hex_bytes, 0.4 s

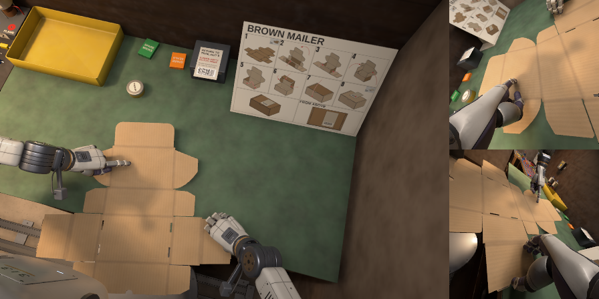R 1 974 67, -1 100 3, -74 -3 67, 67, tips 16 13 126, 21 96 125, 5 94 127, -13 97 122, -28 97 106. L -381 967 257, -17 98 -8, -89 -19 -42, 0, tips 27 -84 88, 26 -142 99, 5 -40 64, -10 -38 59, -21 -38 54. Base. Camera 1871, 1 94 33, 100 -1 0

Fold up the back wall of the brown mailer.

8008008008008008005158008008008008008008008008008008008008008008007F98017FE800800800FFF80080080082E7D37D7800800800800800800800800800800800800
